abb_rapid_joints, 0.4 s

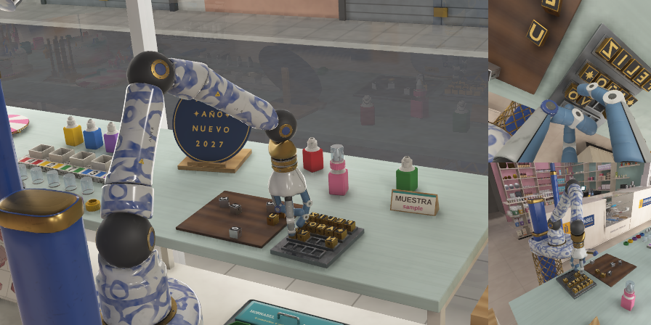R joints -15 35 -48 107 33 51 48, 478 -171 48, 3 -2 -100, -11 -99 2, 35, tips 0 28 103, 19 11 147, -24 13 147. Torso joints 528. Base. Camera -1085 -830 938, 83 41 -39, 41 -91 -9
MoveAbsJ [-14.7,34.7,-47.8,107.0,32.7,50.5,47.6], vmax, fine, tool0;
g_MoveTo 35.4;
Set_thumb [0.0,28.3,102.6];
Set_index [19.2,11.0,146.9];
Set_middle [-23.5,12.8,146.9];
Set_torso [528.1];
Set_base [0.0,0.0,0.0];

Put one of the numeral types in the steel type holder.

MoveAbsJ [-13.9,32.8,-44.8,103.4,28.9,53.7,38.5], vmax, fine, tool0;
g_MoveTo 35.8;
Set_thumb [0.0,28.4,101.9];
Set_index [20.2,11.0,146.9];
Set_middle [-23.4,12.8,146.9];
